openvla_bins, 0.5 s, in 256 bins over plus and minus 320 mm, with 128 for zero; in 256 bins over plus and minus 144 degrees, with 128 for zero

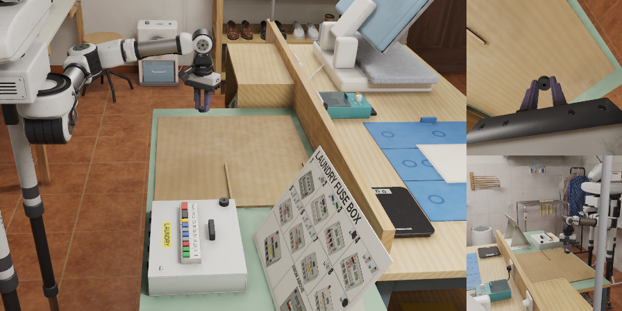R -102 -161 1759, -3 86 51, -88 -27 39, 23. Base. Camera 881, 4 -87 -50

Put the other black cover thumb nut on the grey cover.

123 159 76 129 98 110 0 128 128 128
